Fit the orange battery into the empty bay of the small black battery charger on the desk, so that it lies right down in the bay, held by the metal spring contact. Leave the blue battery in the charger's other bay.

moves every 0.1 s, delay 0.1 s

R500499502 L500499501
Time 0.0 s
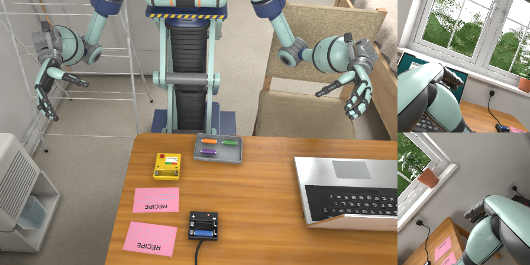C550 R414637395580530447441521422096t515488623i521606624m504606625r487607622e390672505 L592638394421543456471538588096t515512623i521394624m504394625r487393622e594671500

Lm500502500
Li498500500m500519499r500511501
Li496500500m500544485r500542494
L500499502i495500500m502554462r502563467
Lm502540457r503550448
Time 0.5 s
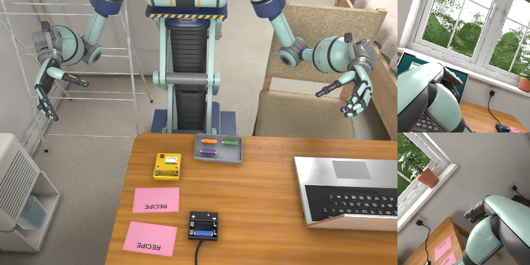C550 R414637395580530447441521422096t515488623i521606624m504606625r487607622e390672505 L592638394421543456471538588080t515512623i517394624m504440608r488439613e594671500

Li498500500m502517470r502522457
Lr501502478
Lm500501494r500500492
Li499500500m500500495r500500496
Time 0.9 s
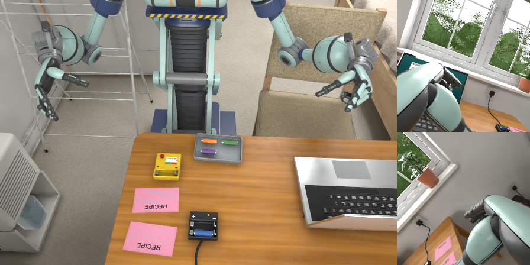C550 R414637395580530447441521422096t515488623i521606624m504606625r487607622e390672505 L592638394421543456471538588071t515512623i515395624m506457578r490460568e594671500

L496501501501500499500t500497501i500504501r500500498
L490503502502501497500t500493502i500507502
L478507502504503494500t500490501i500509501
L465511502507505491500t500489500i500510500
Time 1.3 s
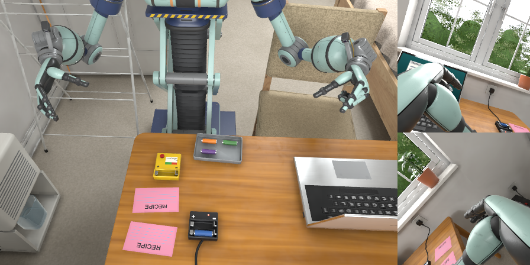C550 R414637395580530447441521422096t515488623i521606624m504606625r487607622e390672505 L588639394422548459474536590061t515505625i515402626m506457574r490460566e594671501

L454514503509506488500t500490500i500510500
L450516503509506486500t500490500i500510500
L452516503509506487500t500490500i500510500
L454515503509505488500t500489500i500511500e504496480
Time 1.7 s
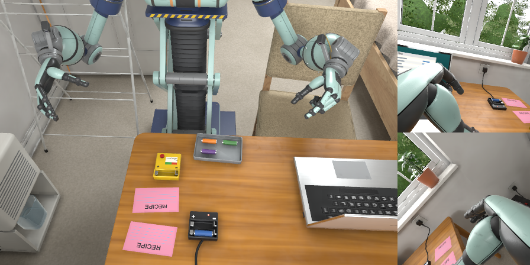C550 R414637395580530447441521422096t515488623i521606624m504606625r487607622e390672505 L568647395430566472488527595041t515492625i515416625m506457574r490460566e597669501

L456515503509505488500t500490500i500511500e501497476
L455517502509505488500t500490500i500511500
L455519502508506488500t500491500i500511500
R500500501 L453523503508506488500t500491500i500505500
